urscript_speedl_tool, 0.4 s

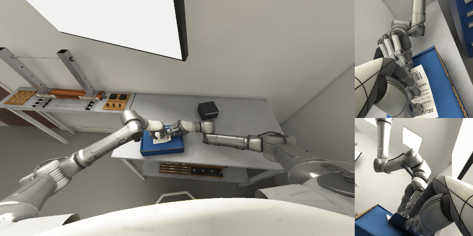R -41 644 368, -84 54 -9, -53 -84 -6, 1, tips 16 36 135, 18 58 135, 7 48 70, -11 46 62. L -110 663 358, -2 100 0, -93 -2 -36, 14, tips 16 -34 134, 24 -64 135, 6 -65 135, -11 -68 131. Base. Head -6 53. Camera 1535, 0 80 60, 100 0 0

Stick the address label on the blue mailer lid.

speedl(in_tool([0.001, -0.005, -0.017, 0.00, 0.00, 0.00]), a=5) # right
rq_move(226) # right
set_thumb([-0.002, -0.023, -0.003]) # right
set_index([-0.001, 0.022, 0.002]) # right
set_middle([0.000, -0.001, 0.013]) # right
set_ring([0.000, -0.005, 0.018]) # right
speedl(in_tool([0.000, 0.000, 0.001, 0.00, 0.00, 0.00]), a=5) # left
rq_move(188) # left
set_thumb([0.000, 0.000, 0.000]) # left
set_index([0.003, -0.006, 0.000]) # left
set_middle([0.000, -0.006, 0.002]) # left
set_ring([0.000, 0.000, 0.000]) # left
set_base([0.000, 0.000, 0.000])
set_head([0.00, 0.00])
